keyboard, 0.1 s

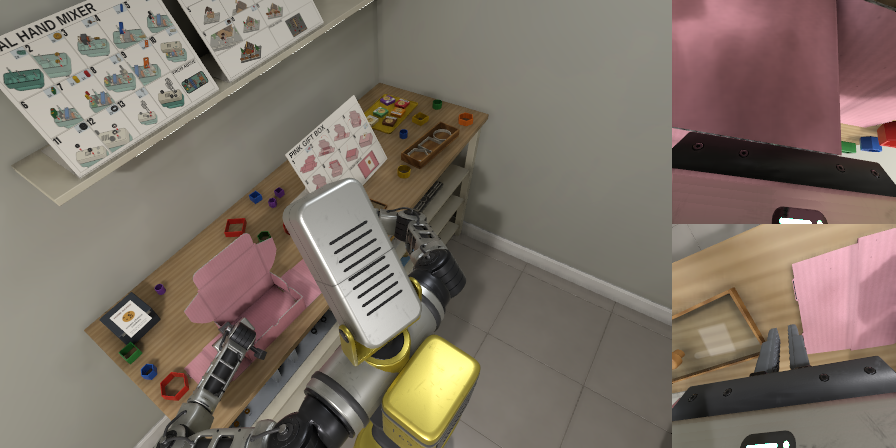R -153 1090 849, 2 100 3, -66 3 -75, 13. L -434 1111 572, -47 78 41, -66 0 -75, 2. Base. Camera 1133, -7 74 67, 100 10 0

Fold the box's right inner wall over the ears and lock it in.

R> f1 L> x2
